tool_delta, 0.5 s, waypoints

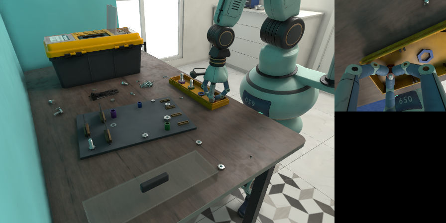R 182 435 783, 0 100 0, 39 0 92, 9, tips 0 -12 132, 12 6 132, -11 6 132. Base. Camera 453, -1 53 85, 100 1 0

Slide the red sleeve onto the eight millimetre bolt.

R500500501500500500503t500498500i502502500m498502500 B500500500
